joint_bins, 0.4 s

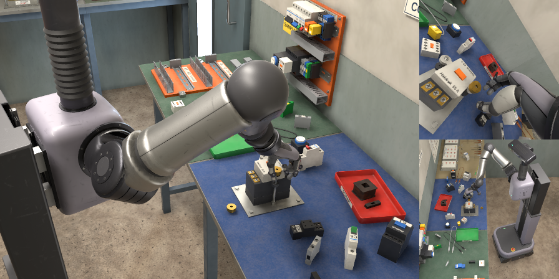R joints 143 34 25 128 64 48 -70, 465 -144 121, 0 0 -100, 97 -25 0, 24, tips 13 21 105, 20 58 105, 5 57 105, -8 33 55. Torso joints 801. Base. Camera -148 -757 792, 46 70 -55, 83 -55 0

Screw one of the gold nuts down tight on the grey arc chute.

120 113 140 122 136 131 136 77 128 128 128 128 129 128 128 128 128 128 128 128 128 128 128 128
